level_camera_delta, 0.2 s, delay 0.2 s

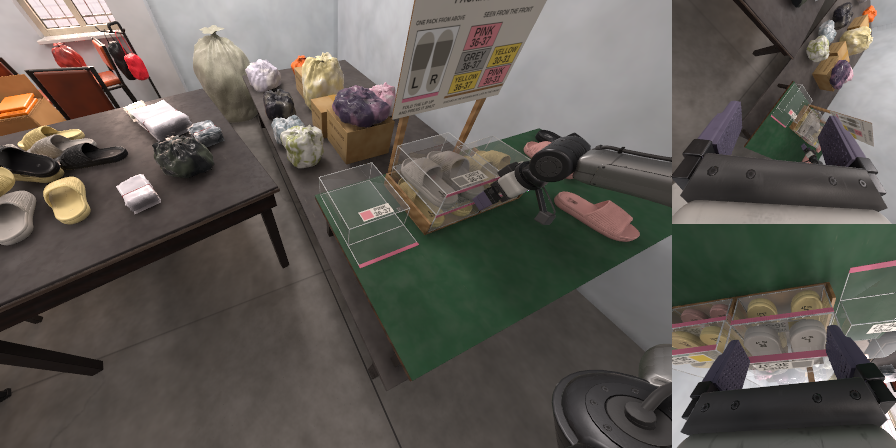R 433 458 454, -12 94 32, -91 2 -42, 94. L -339 7 105, -6 76 64, 45 -56 70, 94. Base. Head -36 52. Camera 661, 0 79 62, 100 0 0

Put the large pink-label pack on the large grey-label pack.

R409479516503482495443 L500500500 B500500500 E500501
